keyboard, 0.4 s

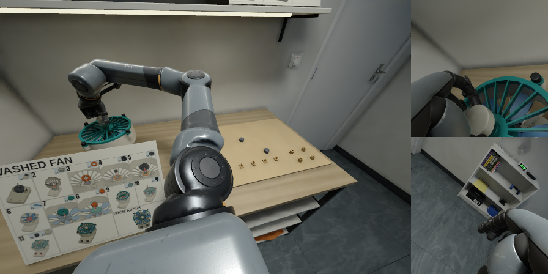R 439 279 -252, 0 100 0, 97 0 25, 96, tips 17 -13 122, 29 106 123, 6 107 125, -18 107 121. L -454 330 512, 0 100 0, 88 0 -48, 22, tips 16 -20 107, 26 -72 109, 6 -45 63, -14 -42 57. Base. Head 76 40. Camera 547, 0 64 77, 100 0 0

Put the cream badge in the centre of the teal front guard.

L> a6 f2 s2 x15 thumb 1 0 0 index -1 1 0 ring 0 -1 0
